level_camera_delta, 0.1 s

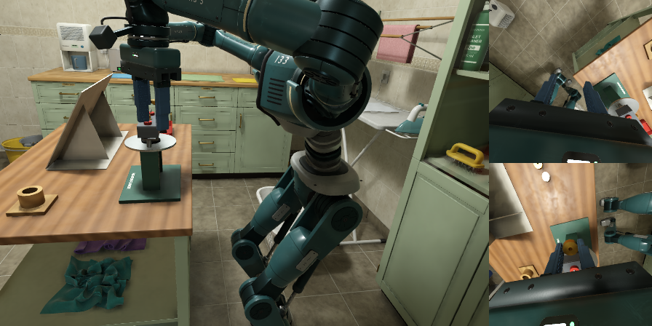R -280 228 992, 1 100 0, 98 -1 18, 27. L -154 153 523, -1 100 0, -74 -1 68, 52. Base. Camera 469, 2 40 92, 100 -6 0

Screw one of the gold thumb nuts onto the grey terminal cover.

R504486452500500500474 L500500500 B500500500
